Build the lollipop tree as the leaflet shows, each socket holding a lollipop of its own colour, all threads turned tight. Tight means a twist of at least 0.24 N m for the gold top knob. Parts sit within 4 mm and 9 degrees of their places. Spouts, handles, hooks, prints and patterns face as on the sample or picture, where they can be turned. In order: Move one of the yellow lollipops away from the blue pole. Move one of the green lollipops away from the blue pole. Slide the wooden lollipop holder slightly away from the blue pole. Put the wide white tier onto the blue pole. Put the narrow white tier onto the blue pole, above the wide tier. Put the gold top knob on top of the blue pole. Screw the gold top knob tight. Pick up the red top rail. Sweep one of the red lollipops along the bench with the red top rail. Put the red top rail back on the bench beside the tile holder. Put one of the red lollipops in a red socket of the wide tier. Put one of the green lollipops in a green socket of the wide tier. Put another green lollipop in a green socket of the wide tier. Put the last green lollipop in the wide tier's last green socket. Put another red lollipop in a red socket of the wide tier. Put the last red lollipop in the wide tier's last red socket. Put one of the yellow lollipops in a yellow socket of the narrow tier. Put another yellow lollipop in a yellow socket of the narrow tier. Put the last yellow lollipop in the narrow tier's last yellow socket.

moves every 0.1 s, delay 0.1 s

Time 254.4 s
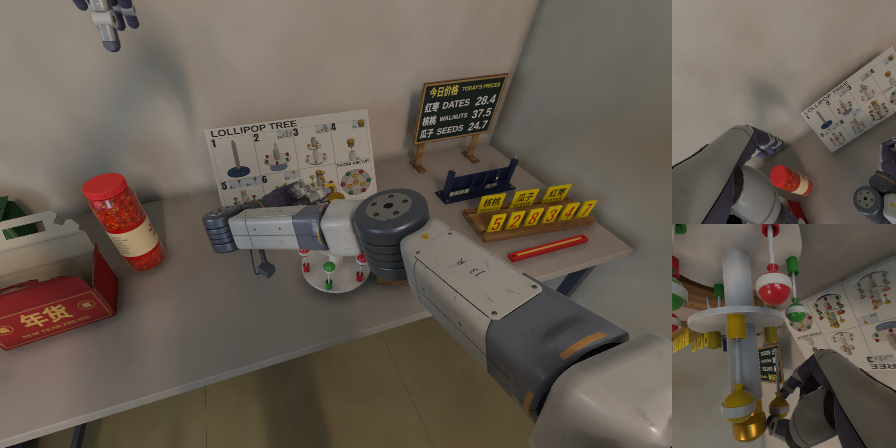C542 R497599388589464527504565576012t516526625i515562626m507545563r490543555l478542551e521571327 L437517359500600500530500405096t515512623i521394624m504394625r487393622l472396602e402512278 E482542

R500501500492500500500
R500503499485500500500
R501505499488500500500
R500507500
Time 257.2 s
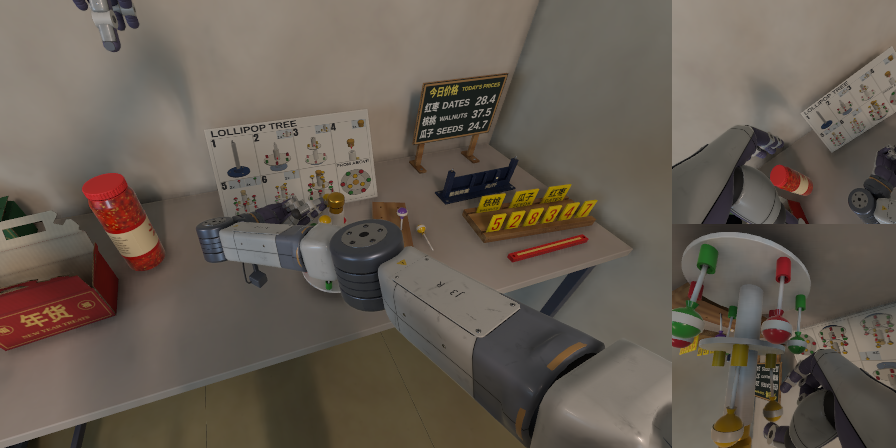C542 R492608387587463532509577563026t515518624i515573626m507545566r490541558l478540553e512579320 L437517359500600500530500405096t515512623i521394624m504394625r487393622l472396602e402512278 E482542

R495498521499500505500m500499505r500501504l501499505
R500496521499501511500m500500502r500500504
R503494520499503517500m500500502l501500504e482482490
R507493519500504519500r500500502e498482505
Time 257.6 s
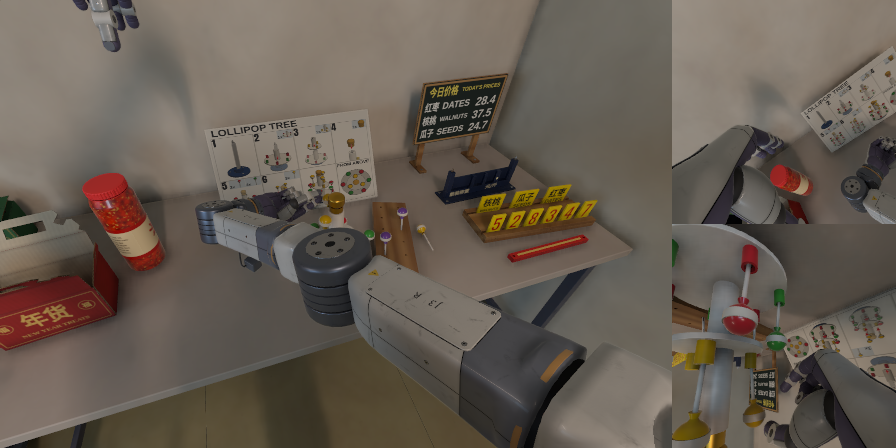C542 R491607395591473531502578563024t515520624i515574626m506545572r490541564l479539558e501576314 L437517359500600500530500405096t515512623i521394624m504394625r487393622l472396602e402512278 E482542

R508494516500504519500
R511494517501505519500m500499501r500499501
R513495515501506519500r500499501
R514495514502506519500m500499501
